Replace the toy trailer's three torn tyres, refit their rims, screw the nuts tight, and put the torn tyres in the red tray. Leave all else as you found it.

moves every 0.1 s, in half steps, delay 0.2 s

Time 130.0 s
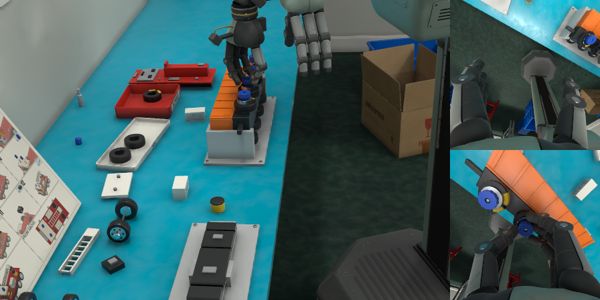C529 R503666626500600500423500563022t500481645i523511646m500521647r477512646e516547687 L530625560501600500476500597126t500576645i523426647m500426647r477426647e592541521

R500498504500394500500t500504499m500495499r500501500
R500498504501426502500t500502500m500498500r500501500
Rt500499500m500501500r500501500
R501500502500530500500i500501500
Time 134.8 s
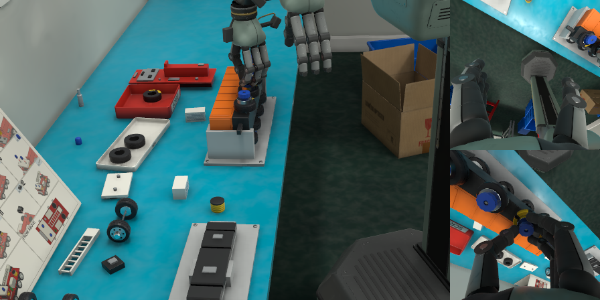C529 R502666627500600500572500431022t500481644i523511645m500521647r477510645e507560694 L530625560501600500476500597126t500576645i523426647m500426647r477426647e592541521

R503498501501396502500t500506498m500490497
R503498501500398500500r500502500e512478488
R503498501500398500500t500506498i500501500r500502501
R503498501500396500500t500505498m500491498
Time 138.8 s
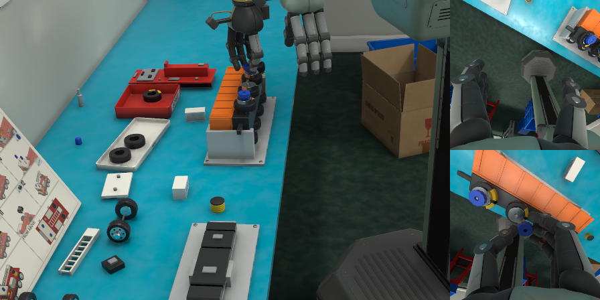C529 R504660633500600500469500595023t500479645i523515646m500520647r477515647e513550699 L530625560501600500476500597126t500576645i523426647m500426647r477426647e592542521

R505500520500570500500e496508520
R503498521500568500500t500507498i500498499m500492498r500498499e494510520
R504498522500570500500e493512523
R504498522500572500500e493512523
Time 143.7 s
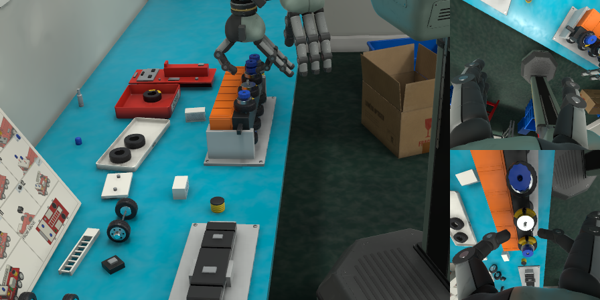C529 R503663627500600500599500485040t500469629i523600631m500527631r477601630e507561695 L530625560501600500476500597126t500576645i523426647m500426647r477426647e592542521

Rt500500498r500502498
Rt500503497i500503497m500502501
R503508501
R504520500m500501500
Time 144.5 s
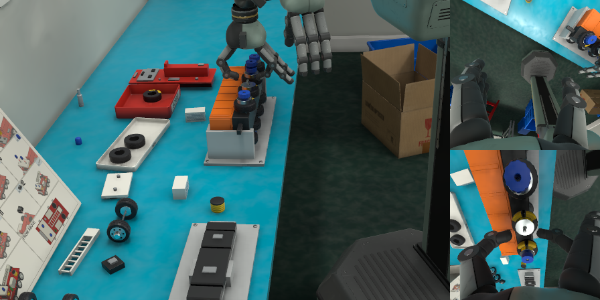C529 R503670627500600500599500485038t500471629i523599632m500526631r477600632e505565693 L530625560501600500476500597126t500576645i523426647m500426647r477426647e592542521

Rt500505500m500496500
hold
Rt500502500m500497499r500503497
R502500504t500503498i500501499m500494497r500501499
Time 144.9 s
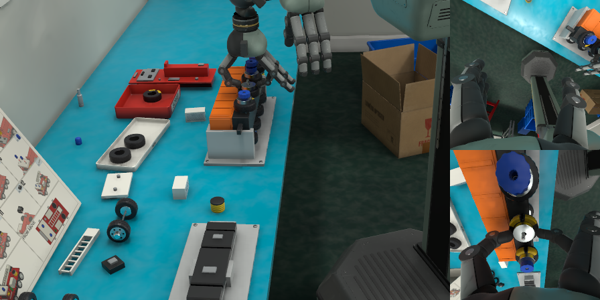C529 R503672627500600500599500485033t500473629i523599633m500524631r477599632e504567693 L530625560501600500476500597126t500576645i523426647m500426647r477426647e592541521

R502504504t500506497i500498501m500489495r500497502
R501508502t500508496i500495504m500488494r500495504
Rt500509497i500495504m500487495r500494504
Ri500496502r500496503
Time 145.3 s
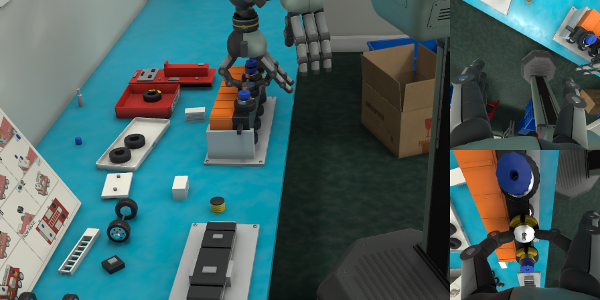C529 R503673627500600500599500485029t500475628i523594636m500522629r477594636e504567693 L530625560501600500476500597126t500576645i523426647m500426647r477426647e592541521

Ri500498502
Ri500498501
Ri500494503r500500499
hold
Ri500494503
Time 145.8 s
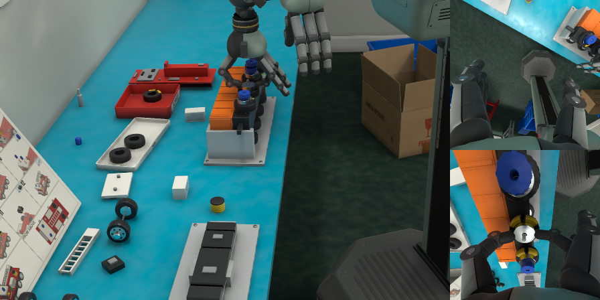C529 R503673627500600500599500485029t500475628i523589639m500522629r477590640e504567693 L530625560501600500476500597126t500576645i523426647m500426647r477426647e592542521

Ri500494503r500502499
hold
R504498503i500495502
R504490503
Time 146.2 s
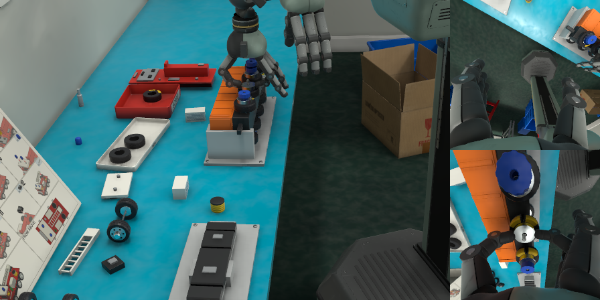C529 R503673627500600500599500485029t500475628i523582643m500522629r477586642e504567693 L530625560501600500476500597126t500576645i523426647m500426647r477426647e592542521

R501488502
R501488502
R503490501
hold
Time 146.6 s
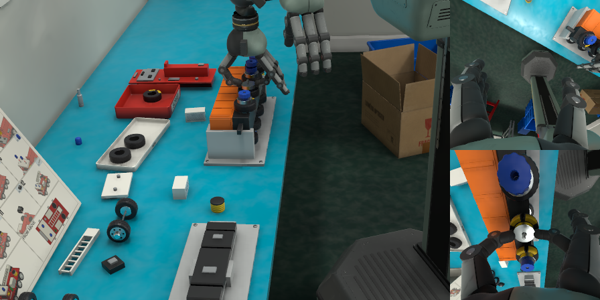C529 R503671627500600500599500485029t500475628i523578645m500522630r477588640e504566693 L530626560501600500476500597126t500576645i523426647m500426647r477426647e592542521

hold
hold
R502486504
R503472501e509480500
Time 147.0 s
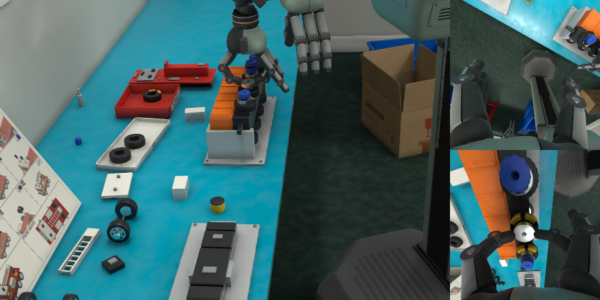C529 R503671627500600500599500485029t500475629i523578645m500521630r477588640e504566693 L530625560501600500476500597126t500576645i523426647m500426647r477426647e592541521

R501466488
R498470472
R494482450
R490494434
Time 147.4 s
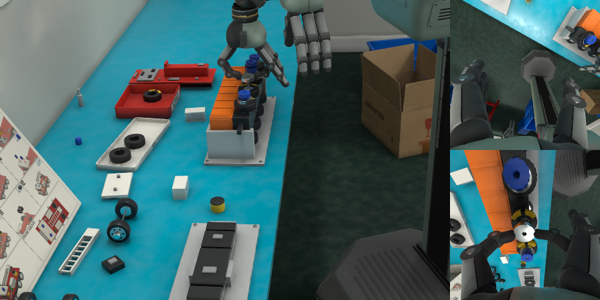C529 R503665625500600500599500485029t500475629i523578645m500521630r477588640e506562692 L530625560501600500476500597126t500576645i523426647m500426647r477426647e592542521

R492500433
R494500445
R497506466
R500514487
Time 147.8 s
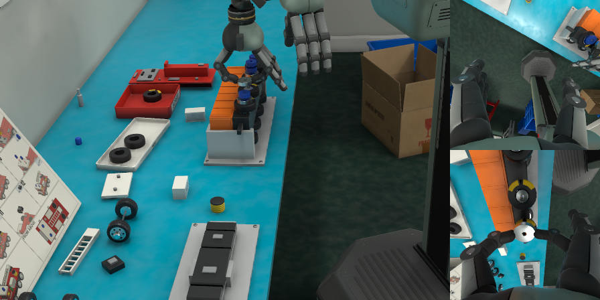C529 R501664611500600500599500485029t500475629i523578645m500521630r477588640e508563678 L529626560501600500476500597126t500576645i523426647m500426647r477426647e592541521

R499516498
R499512503
R501506502
hold
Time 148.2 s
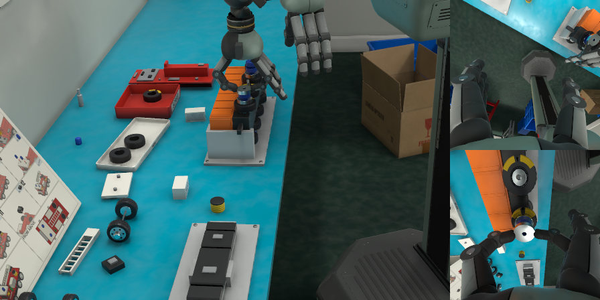C529 R500667607500600500599500485029t500475628i523578645m500522630r477588640e507565676 L530625560501600500476500597126t500576645i523426647m500426647r477426647e592541521

hold
hold
Rt500506499m500490498r500499500
Rt500498509i500499501m500504510r500496502
Rt500475519i500498501m500526519r500496502
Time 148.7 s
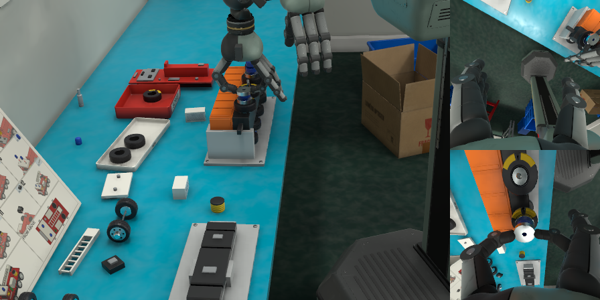C529 R500667607500600500599500485029t500475628i523578645m500522630r477588641e507566676 L530626560501600500476500597126t500576645i523426647m500426647r477426647e592542521

Rt500457517i500497501m500546515r500494502
Rt500458509i500497501m500545506r500493502
Rt500471501m500529499r500494501
Rt500483497r500495500
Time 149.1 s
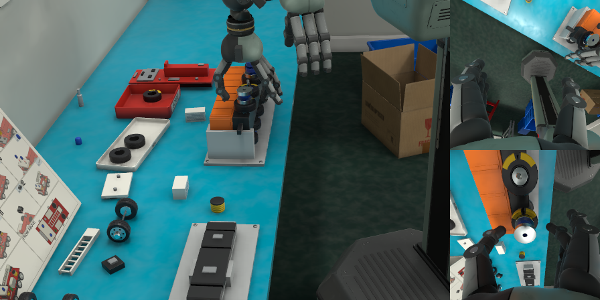C529 R500668607500600500599500485103t500442648i523575646m500562649r477575648e507566676 L530626560501600500476500597126t500576645i523426647m500426647r477426647e592542521

Rr500501498
hold
R502492504t500502499i500496500m500496500r500500498
R502480504t500507499i500492500m500493500r500495499
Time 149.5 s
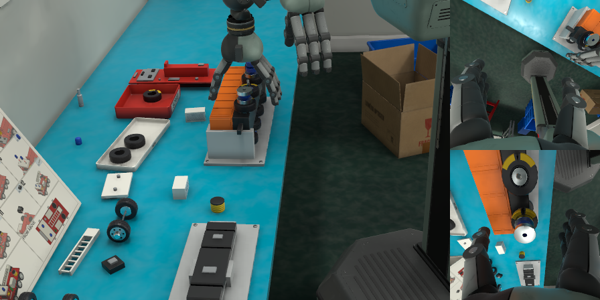C529 R500668607500600500599500485126t500426645i523574646m500574647r477572647e507566676 L530625560501600500476500597126t500576645i523426647m500426647r477426647e592541521

R503468505t500510500i500490500m500490500r500491500
R503458512t500511500i500490500m500490500r500490500e510474511
R504464527t500509500i500490500m500489500r500489500e506474526
R508480549t500507500i500489500m500489500r500489500e497484546
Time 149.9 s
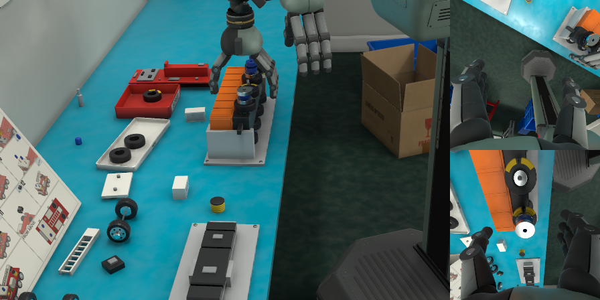C529 R500661608500600500599500485111t500435645i523563647m500563647r477564647e509562678 L530626560501600500476500597126t500576645i523426647m500426647r477426647e592542521

R509492565t500506500i500489500m500489500r500489500e494492556
R508496567t500505500i500488500m500489500r500489500e495494560
R509502560t500506500i500488500m500489500r500489500
R508508545t500507500i500488500m500489500r500489500
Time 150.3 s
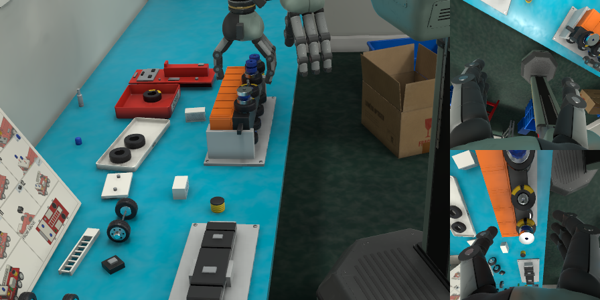C529 R502659620500600500599500485090t500443646i523550647m500550647r477551647e508559690 L530626560501600500476500597126t500576645i523426647m500426647r477426647e592542521

R505512529t500509499i500495500m500490500r500490500
R503512512t500509499i500495500m500495500r500496500
R502508504500498500500t500510500i500496500m500497500r500496500
R501504502t500510500
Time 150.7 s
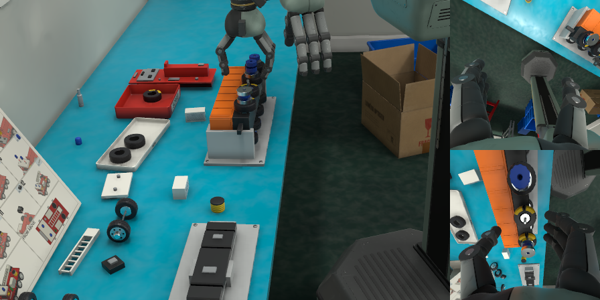C529 R503661627500600500599500485071t500451645i523541647m500539647r477540647e507560695 L530625560501600500476500597126t500576645i523426647m500426647r477426647e592542521

Rt500501500i500498500m500497500r500497500
Rt500499500m500499500r500499500
Rt500502500
Rt500502500i500499500m500499500r500499500
Rt500508499i500496499m500496499r500496499
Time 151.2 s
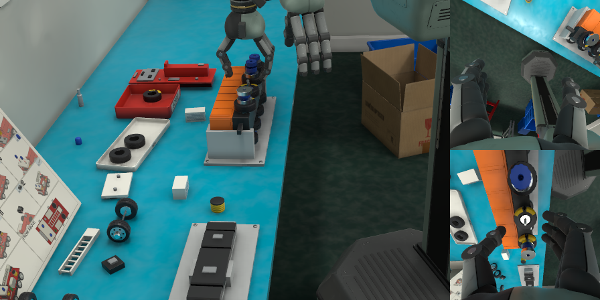C529 R503662627500600500599500486063t500457645i523538647m500537647r477537647e507560695 L530625560501600500476500597126t500576645i523426647m500426647r477426647e592542521

Rt500501500i500499500m500500499r500500499
Rt500501500m500501500r500501500
R503506501t500501500i500502500
R503520501t500501500
R502532504i500501500
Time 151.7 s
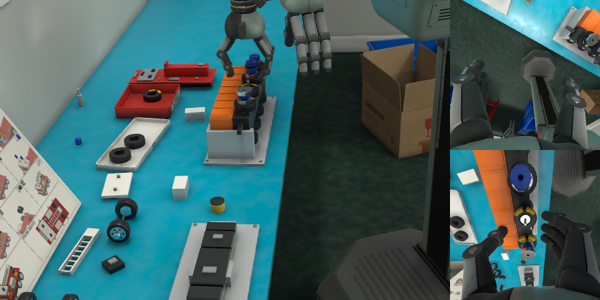C529 R503662627500600500599500486059t500460645i523536647m500537646r477537646e507561695 L530625560501600500476500597126t500576645i523426647m500426647r477426647e592542521

R500540504
R501536502t500503500i500496500m500496500r500496500
R503528501t500505500i500495500m500495500r500495500
R501516502t500505500i500495500m500495500r500495500
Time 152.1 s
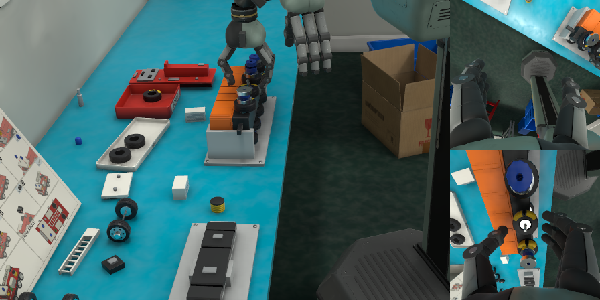C529 R503670627500600500599500486059t500460645i523537646m500537647r477537647e505565694 L530626560501600500476500597126t500576645i523426647m500426647r477426647e592542521

Rt500505500i500495500m500495500r500495500
Rt500505500i500495500m500499500r500495500
Rt500505500
Rt500503500i500499500m500498500r500499500
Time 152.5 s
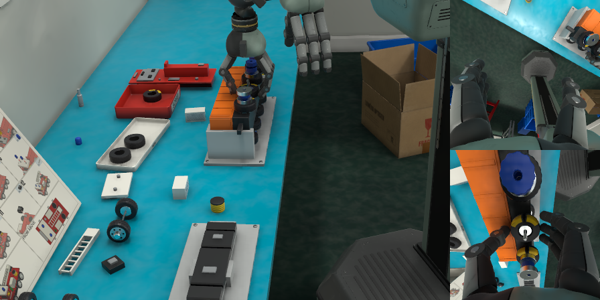C529 R503673627500600500599500486050t500465645i523532647m500533647r477532647e504567693 L530625560501600500476500597126t500576645i523426647m500426647r477426647e592542521

Rt500508498i500497499m500493499r500497499
Rt500514496i500494499m500490498r500494498
Rt500515496m500489498r500493498
Rt500516496i500493499m500487498r500493499
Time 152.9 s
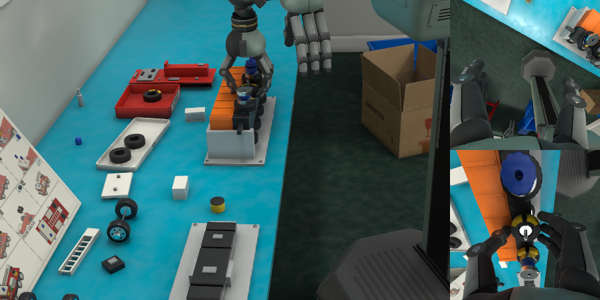C529 R503673627500600500599500486048t500468645i523528646m500534647r477528646e504567693 L530626560501600500476500597126t500576645i523426647m500426647r477426647e592542521

R504498503500498500500m500485497r500494499
R503498501500470500500r500495499
R503496501500436500500t500514496i500496499m500486497r500496499e508482489
R503494501500416500500t500513497i500497499r500497499
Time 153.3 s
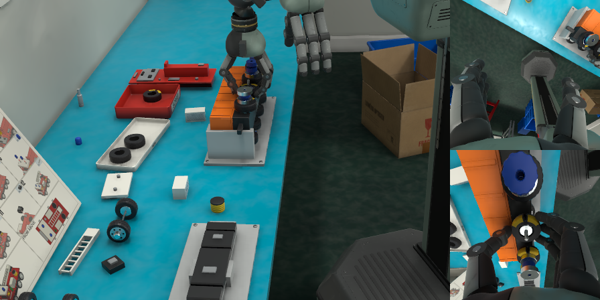C529 R503673627500600500599500489047t500469644i523525646m500533647r477524646e504567693 L530626560501600500476500597126t500576645i523426647m500426647r477426647e592542521

R504494500501410502500t500512497
R504494500501412502500m500487498r500498500
R503494501500412500500e511478490
R504494500500410500500t500512498m500488498
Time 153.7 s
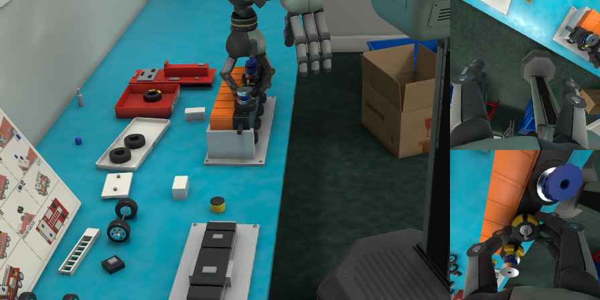C529 R503672627500600500587500549047t500469645i523525646m500533647r477524646e506562691 L530626560501600500476500597126t500576645i523426647m500426647r477426647e592542521

R505494502500412500500
R503494501500410500500
R503494501500410500500t500511498i500498500e514478487
R505494502500410500500t500510498
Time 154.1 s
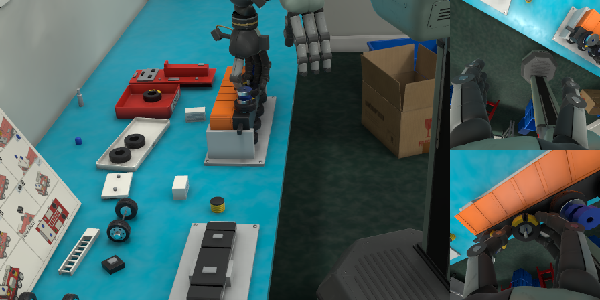C529 R503671626500600500538500592047t500469645i523525646m500534647r477525646e509557689 L530626560501600500476500597126t500576645i523426647m500426647r477426647e592542521

R505494502500410500500t500509498m500490499
R504494503500410500500t500508498m500491498r500499499
R504494503500412500500i500498499m500490498
R504494503500412500500m500489498e505494496
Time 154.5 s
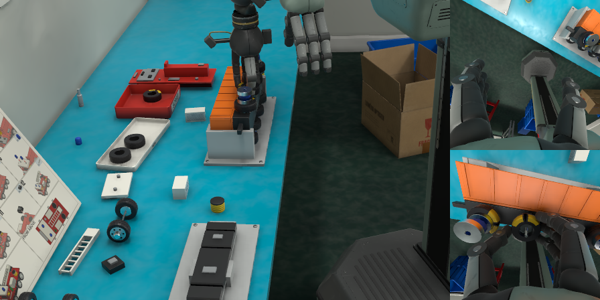C529 R503671626500600500472500596047t500469645i523526646m500534647r477525646e512553687 L530626560501600500476500597126t500576645i523426647m500426647r477426647e592541521

R504494503500410500500
R504494503500412500500
R504494503500410500500t500510498i500497500m500487498r500497500
R504494503500412500500
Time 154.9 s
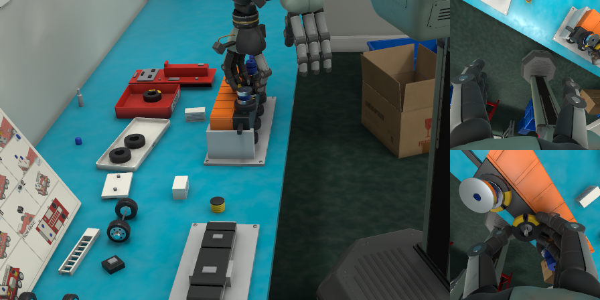C529 R504670626500600500418500558047t500469645i523526646m500534647r477525646e514550685 L530626560501600500476500597126t500576645i523426647m500426647r477426647e592541521

R504494503500414500500
R502496504500442500500t500509498m500489498
R504496503500476500500
Rt500507498m500491498r500498499
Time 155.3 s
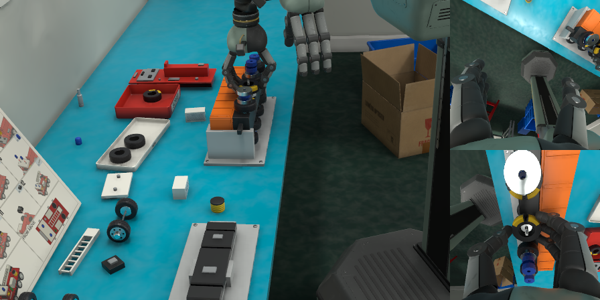C529 R504670627500600501400500499047t500469645i523526646m500534647r477525646e517547683 L530625560501600500476500597126t500576645i523426647m500426647r477426647e592541521

Ri500498499
Rt500506498m500490498r500499499
Rm500488498r500498500
R501496502498502501500t500509498i500496499m500487497r500497499
R503496501498530501500t500511497i500495499m500486497r500496499
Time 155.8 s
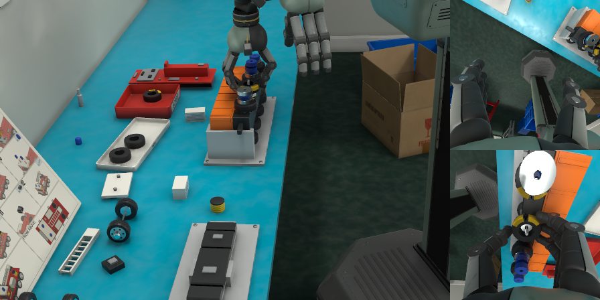C529 R504670627500600501400500494048t500469645i523526646m500534647r477526646e517547683 L530626560501600500476500597126t500576645i523426647m500426647r477426647e592541521

R503494501500564500500t500512497r500496499
R502494499500584500500
R502494499500588500500i500497499
R502494499498590501500e487516511
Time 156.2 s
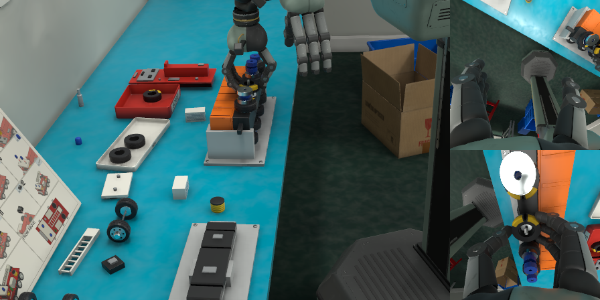C529 R504669627500600500406500533047t500469645i523525646m500534647r477525646e515549685 L530625560501600500476500597126t500576645i523426647m500426647r477426647e592541521

R500494500498590501500
R501494502500590500500t500511498
R501496502500588500500
R498496501500588500500
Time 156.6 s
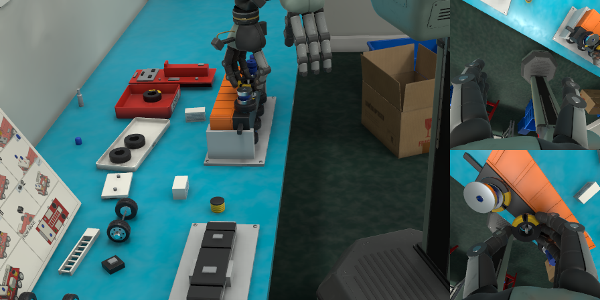C529 R504668626500600500447500585047t500469645i523525646m500534647r477525646e512553688 L530625560501600500476500597126t500576645i523426647m500426647r477426647e592541521

R498496501498588501500e490516507
R501496502498588501500
R501496502500588500500
R499496503499588498500t500510498i500498500m500488498r500498500
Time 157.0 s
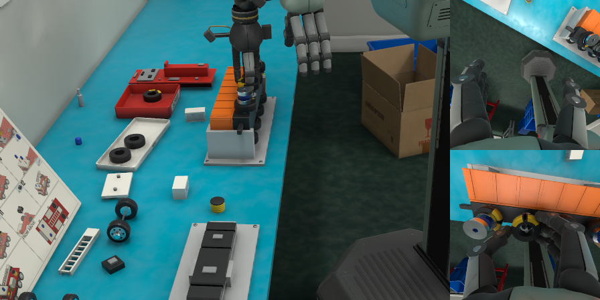C529 R503668626500600500511500599047t500469645i523525646m500534647r477525646e509556690 L530626560501600500476500597126t500576645i523426647m500426647r477426647e592542521

R499496503499586498500e491516509
R501496502500560500500
hold
hold
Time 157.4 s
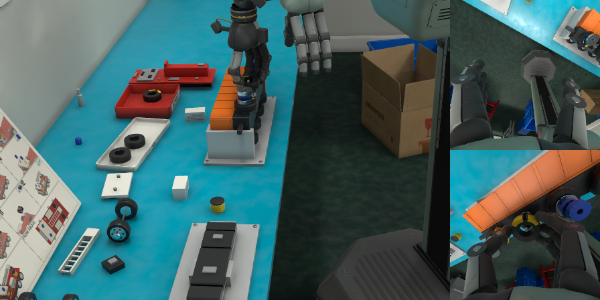C529 R503667626501600500564500577047t500469645i523525646m500534647r477525646e507559692 L530626560501600500476500597126t500576645i523426647m500426647r477426647e592542521

hold
Rt500509498
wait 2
R502486504
R502472504
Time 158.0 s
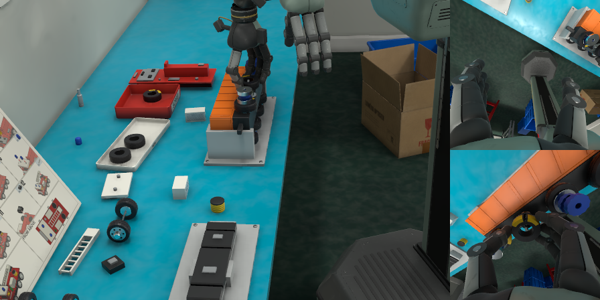C529 R503667626500600500564500576047t500469645i523525646m500534647r477525646e507559692 L530625560501600500476500597126t500576645i523426647m500426647r477426647e592542521

R501456502
R502448504500502500500
R495456509500508500500
R487474515500514500500
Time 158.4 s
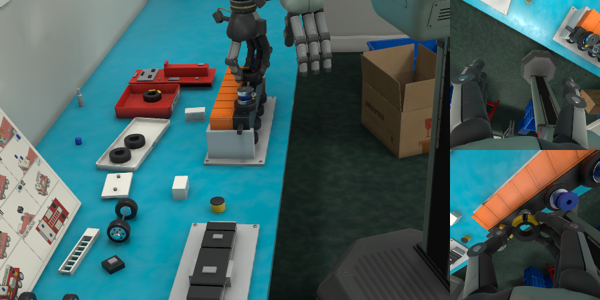C529 R503659626500600500565500576047t500469645i523525646m500534647r477525646e510555694 L530625560501600500476500597126t500576645i523426647m500426647r477426647e592542521

R467488529500528500500
R451494546500546500500
R437498559500558500500
R429498565498568501500e496514548
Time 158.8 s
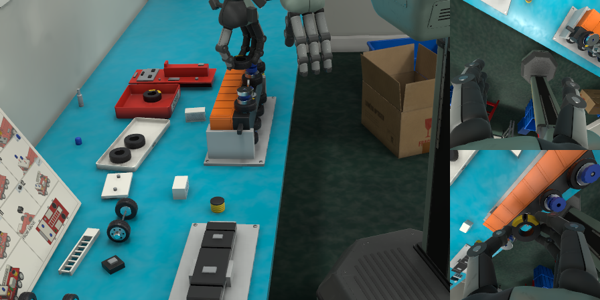C529 R496655632500600500580500560047t500469645i523525646m500534647r477525646e510555700 L530626560501600500476500597126t500576645i523426647m500426647r477426647e592542521

R424498569498574501500e497514546
R425498567500574500500
R430498562500570500500
R434500561500570500500
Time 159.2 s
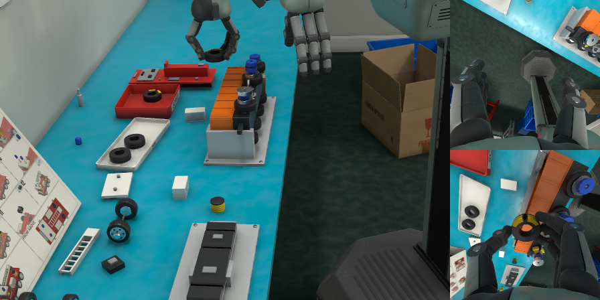C529 R480655646500600500599500511047t500469645i523525646m500534647r477525646e509558711 L530625560501600500476500597126t500576645i523426647m500426647r477426647e592542521

R439504558501570502500
R439510553501570502500
R441520553500572500500e491526509
R441528553500572500500
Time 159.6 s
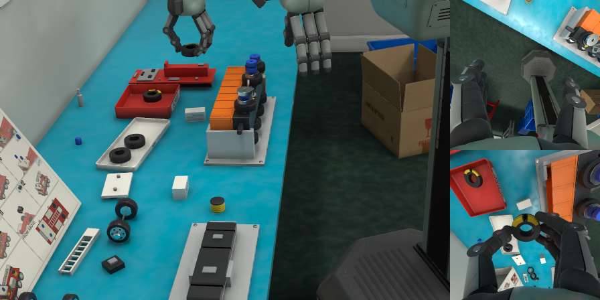C529 R465656659500600500591500458047t500469645i523525646m500534647r477525646e508564716 L530625560501600500476500597126t500576645i523426647m500426647r477426647e592542521

R439540553501572502500
R439548553501572502500
R443554552498568501500
R451554546498558501500
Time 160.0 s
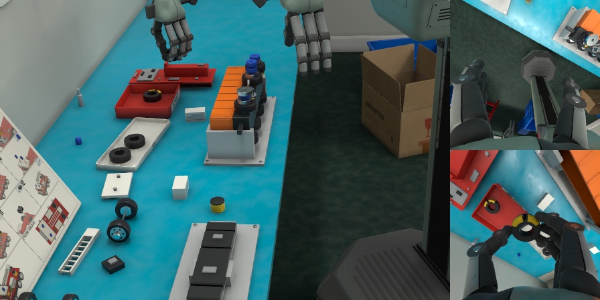C529 R452665671501600500555500416047t500469645i523525646m500534647r477525646e505572718 L530625560501600500476500597126t500576645i523426647m500426647r477426647e592542521

R459548540501548502500
R469538528501536502500
R482536518501532502500
R493538508501532502500
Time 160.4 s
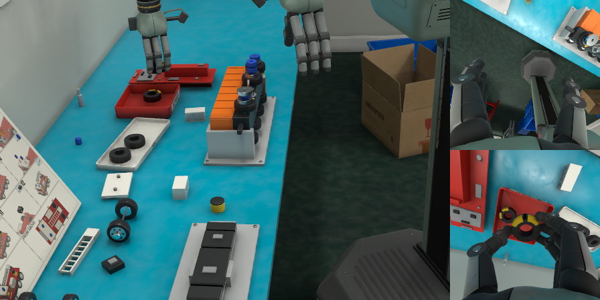C529 R442676679500600500521500402047t500469645i523525646m500534647r477525646e502581717 L529625560501600500476500597126t500576645i523426647m500426647r477426647e592542521

R499532503498526501500
R500520500498516501500
R503508501
R504502500501502502500
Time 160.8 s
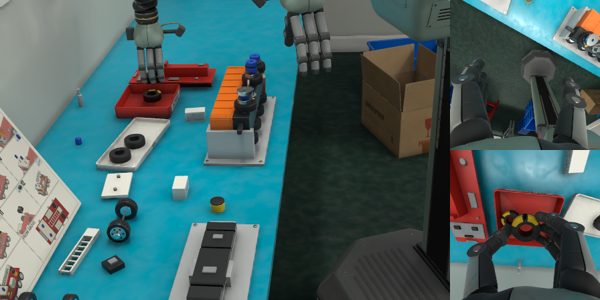C529 R441683680500600500501500400047t500469645i523525646m500534647r477525646e501586717 L530625560501600500476500597126t500576645i523426647m500426647r477426647e592542521

hold
R502498499500500500500
Re498494486
hold
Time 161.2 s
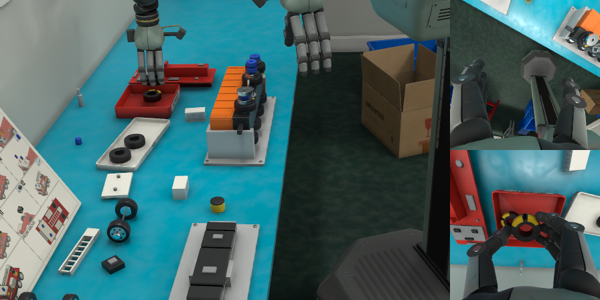C529 R441684680500600500500500400047t500469645i523525646m500534647r477525646e501587717 L530625560501600500476500597126t500576645i523426647m500426647r477426647e592542521

hold
hold
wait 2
R492500502
R478504500
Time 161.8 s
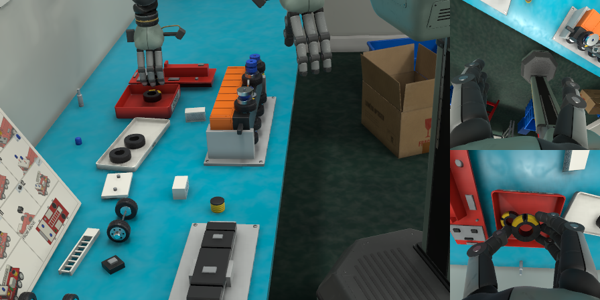C529 R441684680500600500500500400047t500469645i523525646m500534647r477525646e501586716 L530625560501600500476500597126t500576645i523426647m500426647r477426647e592542521

R462510498500502500500
R450514497
R450518497
R456524497
